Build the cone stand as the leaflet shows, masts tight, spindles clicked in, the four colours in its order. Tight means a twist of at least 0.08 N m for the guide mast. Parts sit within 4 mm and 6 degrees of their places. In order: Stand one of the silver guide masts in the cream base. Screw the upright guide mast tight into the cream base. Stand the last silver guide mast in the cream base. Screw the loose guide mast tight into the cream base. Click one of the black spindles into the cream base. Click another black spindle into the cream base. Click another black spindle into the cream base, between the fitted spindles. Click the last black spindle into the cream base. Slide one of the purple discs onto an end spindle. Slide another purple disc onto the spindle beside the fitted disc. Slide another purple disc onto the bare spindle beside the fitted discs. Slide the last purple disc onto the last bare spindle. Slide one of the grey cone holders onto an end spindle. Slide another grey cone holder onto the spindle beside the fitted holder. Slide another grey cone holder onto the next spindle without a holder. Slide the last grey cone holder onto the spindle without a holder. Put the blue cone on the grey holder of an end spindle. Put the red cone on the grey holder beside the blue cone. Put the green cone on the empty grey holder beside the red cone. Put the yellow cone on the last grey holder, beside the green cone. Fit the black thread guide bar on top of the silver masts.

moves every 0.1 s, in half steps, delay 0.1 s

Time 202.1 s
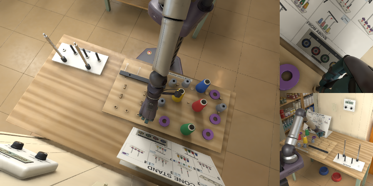C570 R518698293498600494472494404001t515537624i521551625m504556626r487548622l472549609e537580379

R485430524500504500500
R468422548500506500500
R447426578500510500500
R431438601500514500500
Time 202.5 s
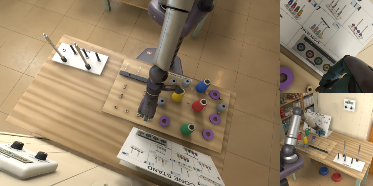C570 R515688297498600494470493405001t515537624i521551625m504556626r487548622l472549609e539572386

R420456616500516500500
R416468625500516500500
R415478627500518500500
R414484629502518501500
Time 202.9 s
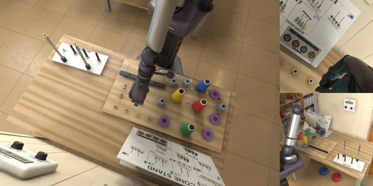C570 R503681314498600493462493408001t515537624i521551625m504556626r487548622l472549609e529563400

R414488629502520501500t501514495i499492498m501491496r500499500
R412490628500522500500e441476591
R412492628500522500500e442480592
R411492629500524500500e450484594
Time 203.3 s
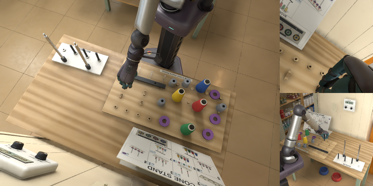C570 R489679334497600494452493413001t515537624i522550626m504555626r487547622l472549609e520559415

R412492628501524498500
R412490628500524500500
R412492628500524500500
R410492627500524500500
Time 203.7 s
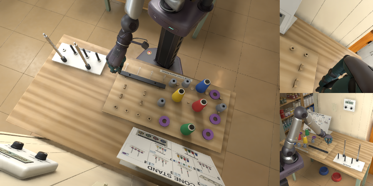C570 R474678354496600494441493420001t515537624i522550626m504555626r487547622l472549609e514557429

R407492625500526500500
R401492619500526500500
R395492612502526501500
R389492607502526501500
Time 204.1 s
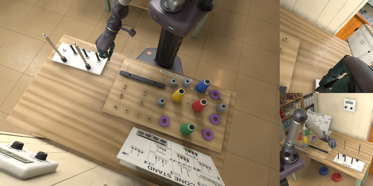C570 R459677373495600495430493429001t515537624i522550626m504555626r487547622l472549609e511557441

R383492597500524500500
R376490588500524500500
R367490577500524500500
R362492565500524500500
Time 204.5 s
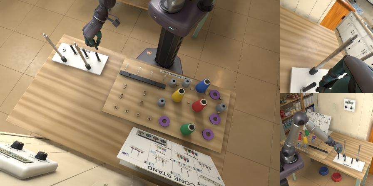C570 R440675388495600496421493439001t515537624i522550626m504555626r487547622l472549609e506559446

R357492549502522501500
R354494536502520501500
R352500528502520501500
R353510522499520502500
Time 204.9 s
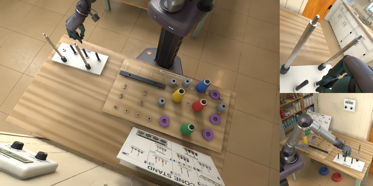C570 R417675396495600497414494449001t515537624i522550626m504555626r487547622l472549609e497564442

R361532519499518502500
R373552517499516502500
R400574513501514503500
R429586510501512503500
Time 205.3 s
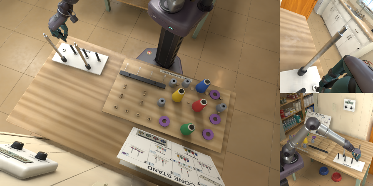C570 R395680398495600497410494457001t515537624i522550626m504555626r487547622l472549609e485575436

R461580504
R482564504
R495538502i499494497m500491495
R501518503500502500500
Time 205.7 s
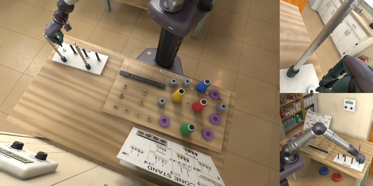C570 R388691399494600498408494461001t515537624i522550626m504555626r487547622l472549609e478583435

hold
hold
Ri499498499m501491495
hold
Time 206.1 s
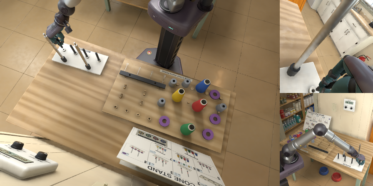C570 R388694399494600498408494462000t514537624i521547625m503555625r487547622l472549609e477584434

hold
R503498499
R505498498
hold
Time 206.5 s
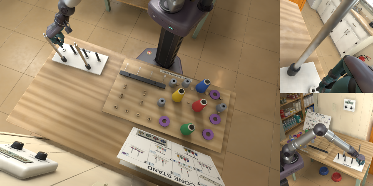C570 R388694399494600498408494462000t514537624i521547625m503555625r487547622l472549609e477584434

hold
R503498499
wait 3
R503498499
R503498499501500498500
R502498496504500497500
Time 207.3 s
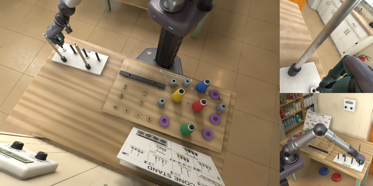C570 R388694399494600498408494462000t514537624i521547625m503555625r487547622l472549609e477584434

Rt501515495i500499499m502490495
R502500496504500497500
R503500499504500497500
R504500497504500497500
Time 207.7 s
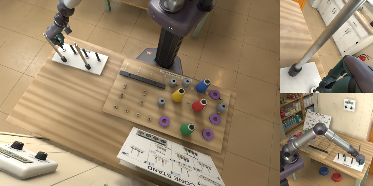C570 R388694399496600500408496462000t514537624i521547625m504555625r487547622l472549609e478584431

R502498496504500497500
R501498498504500497500
R501498498504500497500
R501500498504500497500
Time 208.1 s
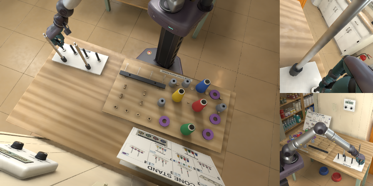C570 R388694398498600502408498462000t514537624i521547625m504555625r487547622l472549609e478585428

R502502496504500497500
R503504499504500497500
R503506499
R503508499
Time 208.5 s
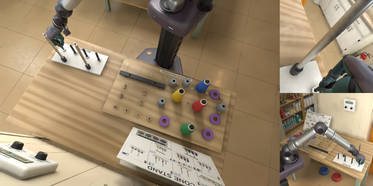C570 R388695398499600504408501461000t514537624i521547625m504555625r487547622l472549609e478585426

R502512501
R502514501
R502514501
R502514501
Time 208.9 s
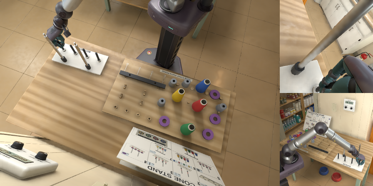C570 R388697398499600504408501461000t514537624i521547625m504555625r487547622l472549609e478586426

R504514502
R504518500
R502498501
R504498500
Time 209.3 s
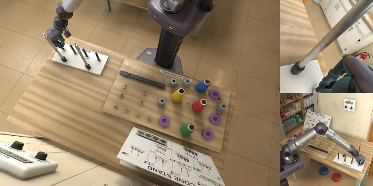C570 R388697398498600504408500462000t514537624i521547624m504555625r487547622l472549609e477587426

hold
hold
hold
hold
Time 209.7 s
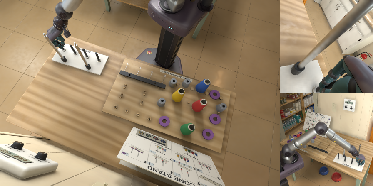C570 R388697398499600504408501461000t514537624i521547624m504555625r487547622l472549609e477587425

hold
R504502502
Rt502516494m501489494
R504504502
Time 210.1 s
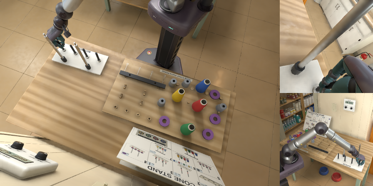C570 R388697398499600504408501461000t514537624i521547624m504555625r487547622l472549609e477586426

hold
R503504499
R504502500
R504500500
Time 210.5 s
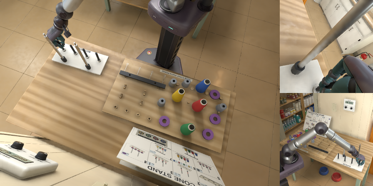C570 R388697398499600504408501461000t514537624i521547625m503555625r487547622l472549609e477587426

R502500501
R502498501
R499498502
hold
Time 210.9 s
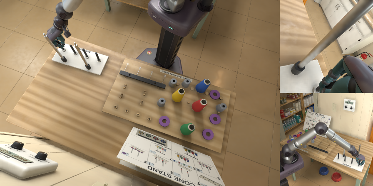C570 R388697398499600504408501461000t514537624i521547625m503555625r487547622l472549609e478586426

R502502501
R502502501
R502504501
hold
hold
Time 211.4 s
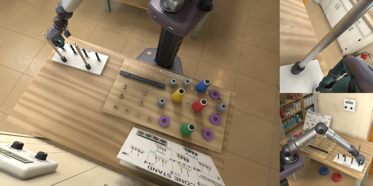C570 R388697398499600504408501461000t514537624i521547625m503555625r487547622l472549609e477587426

R504502502
R504500505
hold
R505498503
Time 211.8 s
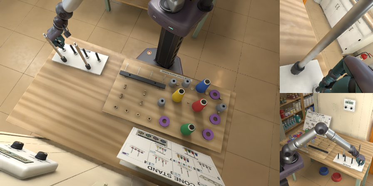C570 R388697398499600504408501461000t514537624i521547625m503555625r487547622l472549609e477587426

R505494498
R504496497
R503500499
R502504501
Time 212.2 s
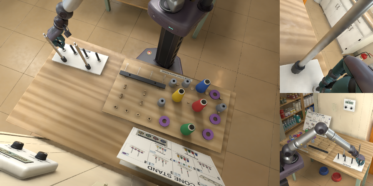C570 R388697398499600504408501461000t514537624i521548625m503555625r487547622l472549609e478586426

R502506501t501514495i500500499m501490495
R502508501t501512496i500501500m501491496
Rt501513495m501490495
R503504499
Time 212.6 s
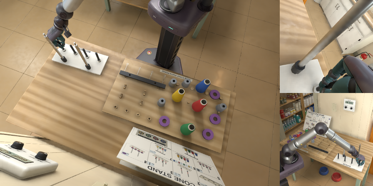C570 R388698398499600504408501461000t514537624i521548625m503555625r487547622l472549609e477587426

R503500499t501511496m501491495
R503502499
R502504501
R502506501
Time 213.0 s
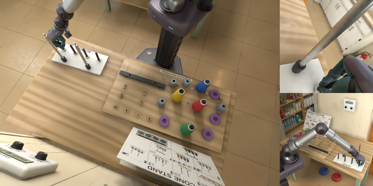C570 R388698398499600504408501461000t514537624i521548625m503555625r487547622l472549609e477587426

R502506501
R504506502
R504508502t501513496m502491496
R504508502502500501500t501515495i500499500
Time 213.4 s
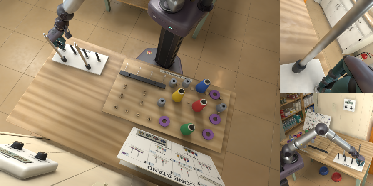C570 R388699398499600504408501461000t514537624i521548625m503555625r487547622l472549609e476588426

Rt501516494i500498499m502490495
R504508500m501491496
Rm501491496
R504506500i499498499
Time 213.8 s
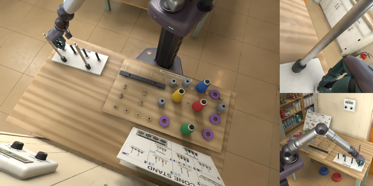C570 R388699398498600505408500462000t515538623i522548625m504555625r487547622l472549609e477588425

R504506500500500500500
R502498501
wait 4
Rt500509497i500498499m500494497
Rt500502500i500499500m500499500
R500488500t500498500i500502500m500502500r500502500l500502500
R500472500t500496500i500505500m501504500r500504500l500504500
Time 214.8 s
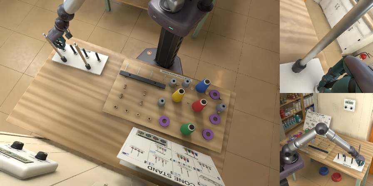C570 R388699398498600505408500462002t515537624i521549625m504556626r487547622l472549609e477588425

R502444501t500492500i500512500m501508500r500513501l500509500
R505414503500498500500t500487500i501520500m500511499r499519500l499518501
R518390500500494500500t500491500i500515500m500508499r500517500l500514500
R530376498500490500500t500497500i499507500m500503500r500509499
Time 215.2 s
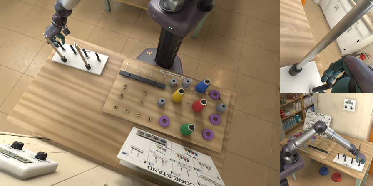C570 R389688398498600505408500461028t515525624i522567625m504568625r487565622l471566610e481581426

R557378494500488500500t500489500i499512500m500512500r501511500l500513500
R585392493500486500500t500481501i500520501m500518501r501516500l500521500
R613420492498484499500m500518500l500517500
R631446488498482499500i500509500r500513500l502509499
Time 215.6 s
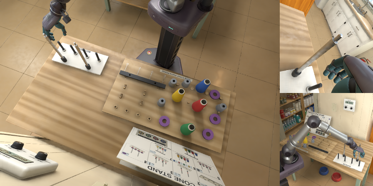C570 R400670397497600504411500454062t515509625i521586626m504585626r488581622l472586610e494568430

R643474487499482497500
R646496485499480497500l501502500
R646510480499480497500l500502500
R646518476498478499500l499502499
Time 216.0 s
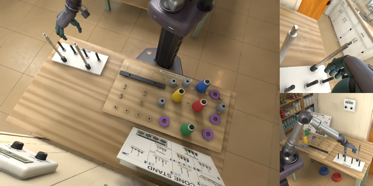C570 R422668394498600503416500445068t515505625i521588626m504589625r488589622l473590609e507559436

R643520465498478499500
R641522457498476499500l500501500
R635522445499476497500l501499501
R631524436499476497500l500499501
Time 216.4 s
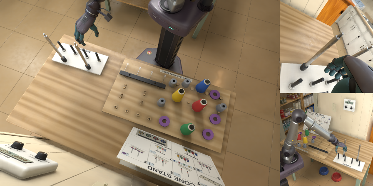C570 R444671388497600502424499435068t515505625i521588626m504589625r488589622l473591609e515555440

R627524427501476498500l500499500
R623524418498474499500l500501500
R617524411498474499500
R611522405498474499500l500501500
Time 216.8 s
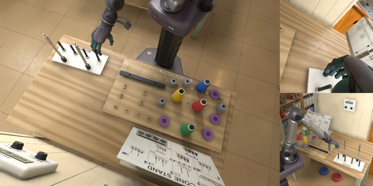C570 R464675375498600502433500425068t515505625i521588626m504589625r488589622l473590609e518554437

R605522400498474499500
R601522395498476499500
R598524391498476499500
R596522390498476499500
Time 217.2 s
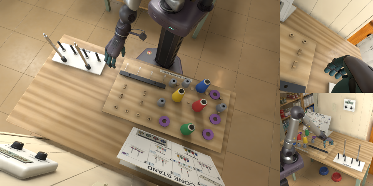C570 R480679359498600501444500417068t515505625i521588626m504589625r488589622l472591609e520555426

R595522389498476499500
R595522389498476499500
R595522389498476499500
R596522390498476499500
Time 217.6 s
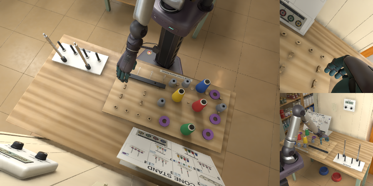C570 R495683341498600500456499410068t515505625i521588626m504589625r488589622l472591609e524558413

R596522390498478499500
R596522392498478499500
R595522389498480499500
R594522391498480499500
